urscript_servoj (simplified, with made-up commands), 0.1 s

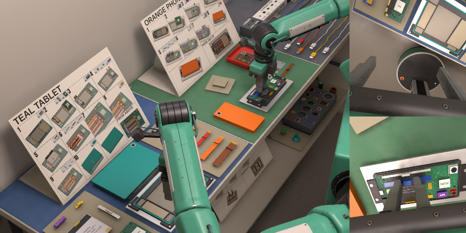R joints -39 103 34 123 -85 79 -124, 442 -416 35, 1 0 -100, -27 -96 0, 22. L joints 111 51 -86 109 -70 104 -119, 512 246 227, 0 0 -100, 0 -100 0, 110. Torso joints 502. Base. Camera 137 1173 1318, 28 -70 -66, -94 -34 -4
right: servoj([-0.6766, 1.8034, 0.5880, 2.1498, -1.4807, 1.3807, -2.1605])
right: rq_move(205)
left: servoj([1.9431, 0.8926, -1.5080, 1.9047, -1.2291, 1.8208, -2.0787])
left: rq_move(0)
set_torso([0.502])
set_base([0.000, 0.000, 0.0000])

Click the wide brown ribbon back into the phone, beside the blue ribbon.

right: servoj([-0.6216, 1.7557, 0.5885, 2.1457, -1.4735, 1.4470, -2.1948])
left: servoj([1.9438, 0.8916, -1.5077, 1.9055, -1.2286, 1.8211, -2.0769])
set_base([0.000, 0.000, 0.0003])
